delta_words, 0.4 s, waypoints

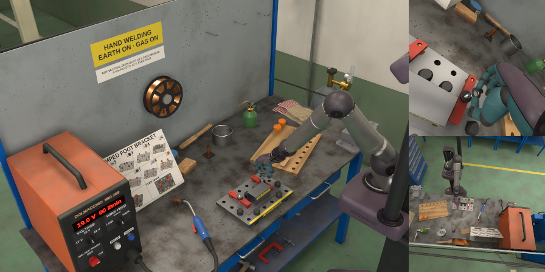R 212 1246 1475, 0 100 0, -67 0 74, 9, tips 18 30 107, 18 63 108, 7 45 63, -10 43 56, -22 42 51. Base. Camera 1332, -3 57 82, 100 5 0

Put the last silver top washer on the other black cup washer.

R down 8 near 1 tipaway 0 close 9t500504498i501494497m500499500r500500500l500500500
